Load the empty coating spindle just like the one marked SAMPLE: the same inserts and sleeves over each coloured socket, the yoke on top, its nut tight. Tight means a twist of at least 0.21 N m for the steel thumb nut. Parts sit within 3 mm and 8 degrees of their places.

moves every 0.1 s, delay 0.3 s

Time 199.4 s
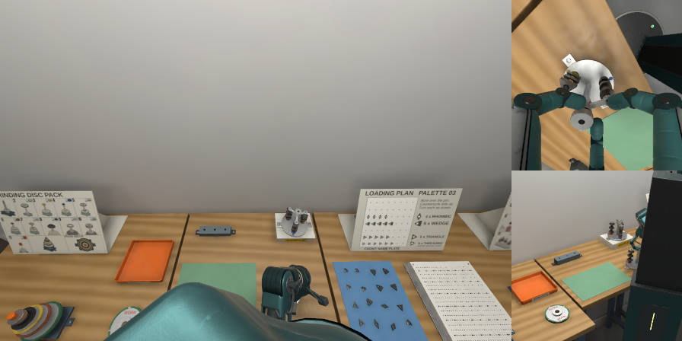C547 R530693288499600500409499459033t500476636i521512636m478513637e506652218 E550546

R483500503i494497498
R506500485i494497498
R524501475i498499500
R525500487t500501499i501500500
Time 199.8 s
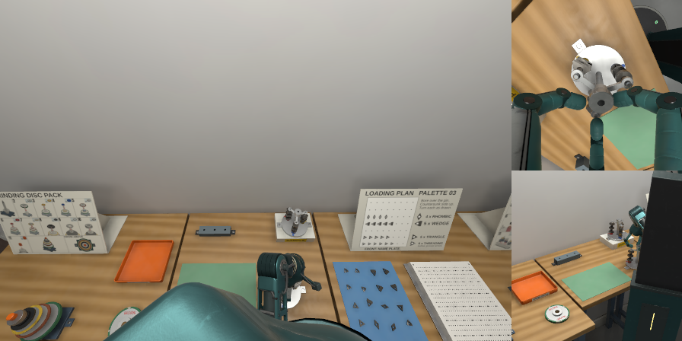C547 R525693295500600500409500459036t500475637i525515638m479512637e507653225 E550546

R519500506
R519500516
R518500515m506497497
R511500509m505497497
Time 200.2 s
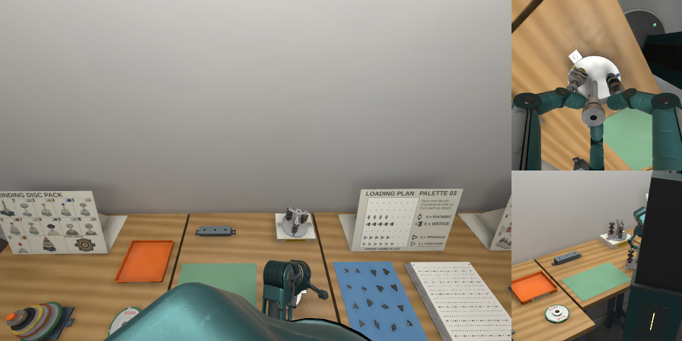C547 R531693290499600500409499459035t500475637i521512636m475514638e506652219 E550546

Rm501499499
hold
hold
hold
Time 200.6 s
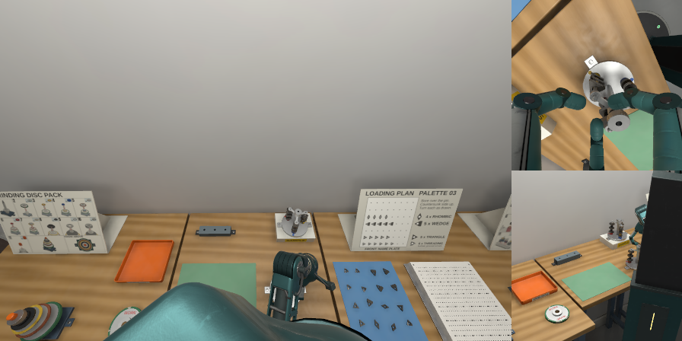C547 R537693295499600500409499460033t500475636i522513636m479512636e506653226 E550546

Rm499500501
hold
R500500501
hold
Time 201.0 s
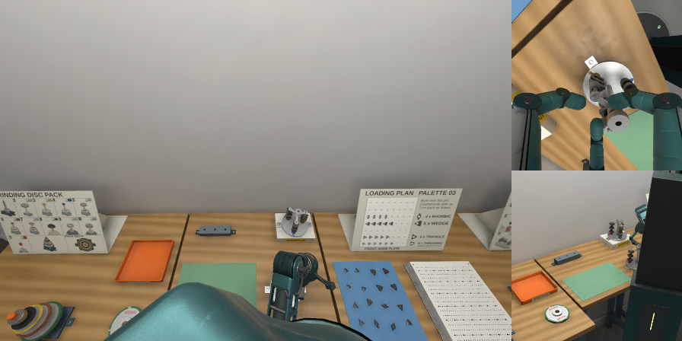C547 R538693295500600500409500460033t500475636i522513636m479512636e506653227 E550546

hold
R478500495
R460501489
R472501483
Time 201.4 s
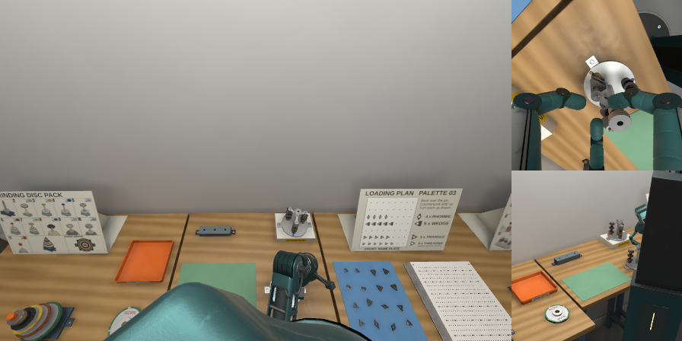C547 R537693295500600500409500459033t500476636i522513636m479512637e506653226 E550546

R494500482i497498499
R504501477
R505501478t500505498
R509500504t500505498
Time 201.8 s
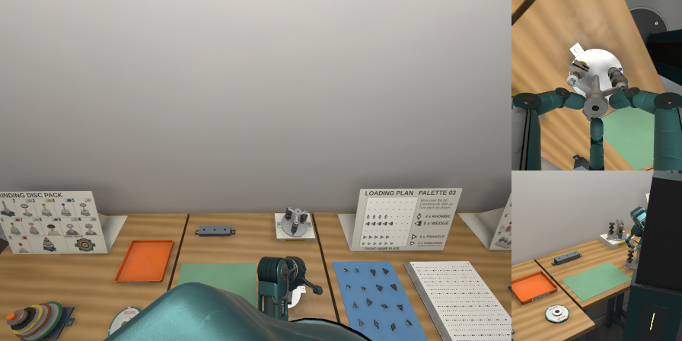C547 R527693292500600501409501459035t500473637i523513637m479512637e507652221 E550546

R511500532t500501499
R500500532
R488501518t500499501
R479501510
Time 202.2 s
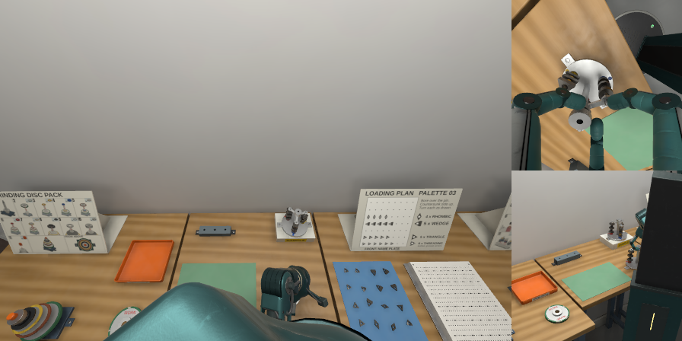C547 R530694287500600500409500459033t500476636i521512636m478512637e506651217 E550546

R480500505
R501500489i493496498
R523501475i498499499
R527500485
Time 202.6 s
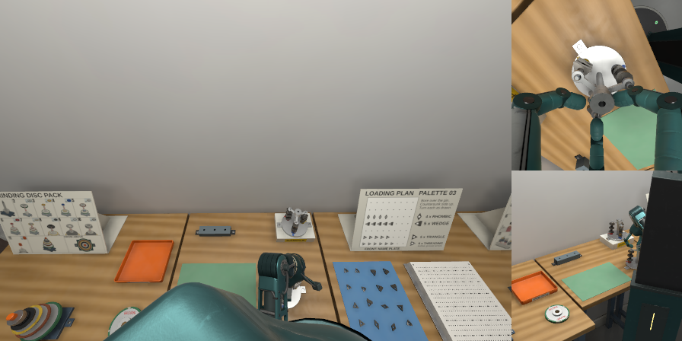C547 R526694295500600500409500459037t500475637i526515638m478513637e507653225 E550546

R520500503t500501499
R518500514
R514501514m506497498
R490500505m505497497
